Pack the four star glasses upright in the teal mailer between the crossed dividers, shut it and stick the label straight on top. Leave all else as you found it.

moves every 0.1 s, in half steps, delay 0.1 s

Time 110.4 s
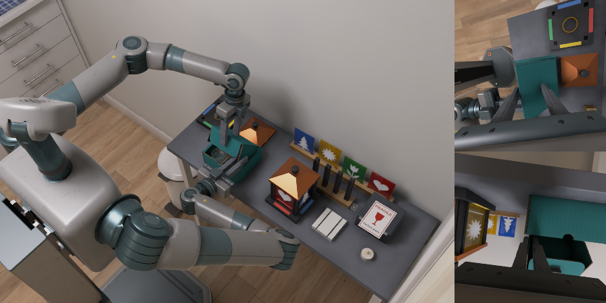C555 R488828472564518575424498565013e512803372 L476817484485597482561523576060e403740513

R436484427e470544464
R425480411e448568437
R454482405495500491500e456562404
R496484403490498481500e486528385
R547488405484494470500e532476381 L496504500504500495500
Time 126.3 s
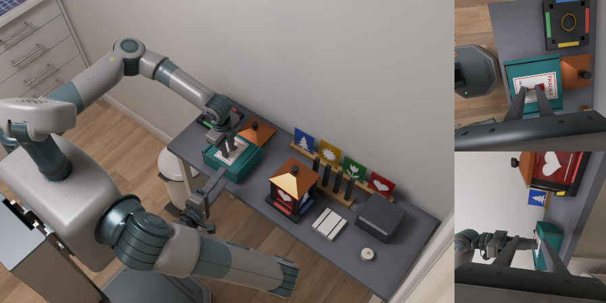C555 R471823450551509585496600492060e511807354 L474832482505600506563492578042e398743517

L460386514502500499540
L446382522500500500533
L444386523e443430530
Re501498502 L451406519e453438523
L463428515
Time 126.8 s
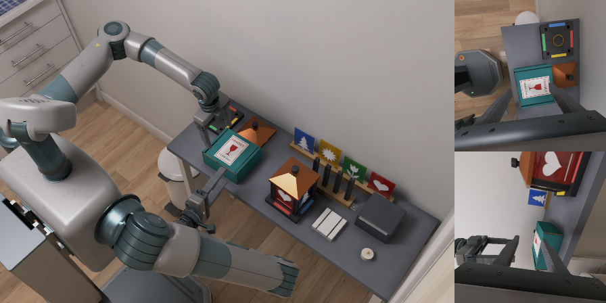C555 R471823450551509585496600492060e510806354 L464808485506600506563491577100e387728523

L477458508
hold
hold
hold
hold
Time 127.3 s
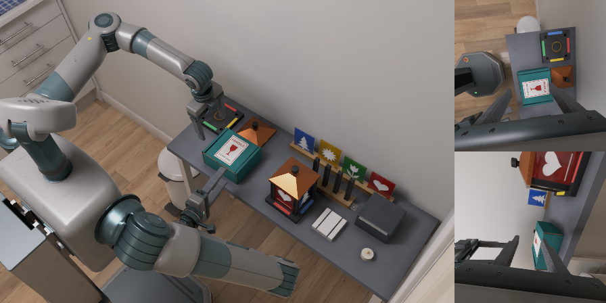C555 R471823450551509585496600492060e511807354 L462803487506600506563492577100e385724524

hold
hold
hold
hold
hold
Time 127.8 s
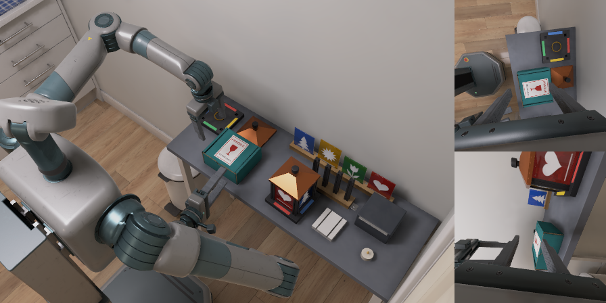C555 R471823450551509585496600492060e511807355 L462803487505600506563492577100e385724524

hold
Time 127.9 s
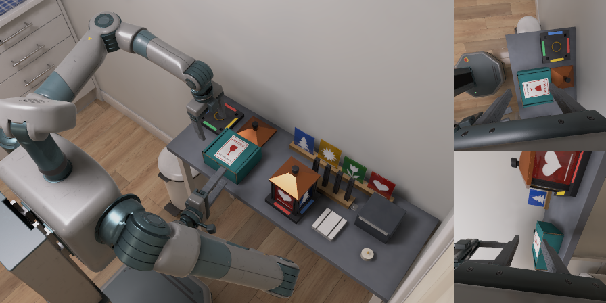C555 R471823450551509585496600492060e511807355 L462803487505600506563492577100e385724524

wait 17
L497498499
done
